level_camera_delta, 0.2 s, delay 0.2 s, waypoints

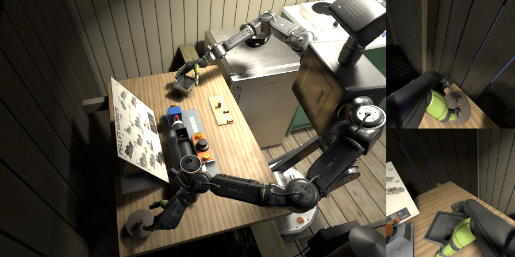R -39 889 1070, -38 64 -67, -86 2 50, 96, tips 15 -15 122, 21 108 123, 4 109 124, -12 109 120, -28 106 101. L -152 860 326, -75 65 16, 20 -1 98, 35, tips 15 -12 124, 15 -81 125, 6 -44 74, -10 -40 66, -21 -39 60. Base. Camera 970, 0 77 64, 100 0 0

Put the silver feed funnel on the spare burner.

R497507495500499500500t500500500i500500500m500500500r500500500l500500500 L501499500500500500501t500500500i500500500m500501499r500500500l500500500 B500500500
